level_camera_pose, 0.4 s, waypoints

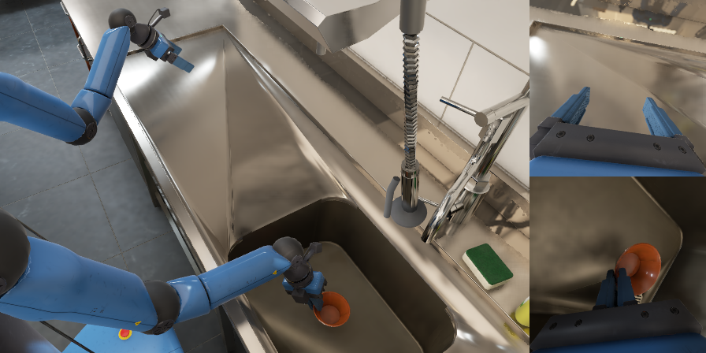R 133 1043 459, 37 92 -13, 86 -39 -33, 8. L -263 757 1148, 59 74 33, 48 1 -88, 94. Camera 1155, 0 76 65, 100 0 0
R533761365537592487586461467008 L434689537559574533548501412094

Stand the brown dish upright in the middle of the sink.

R533775365537592487586461469000 L434690537
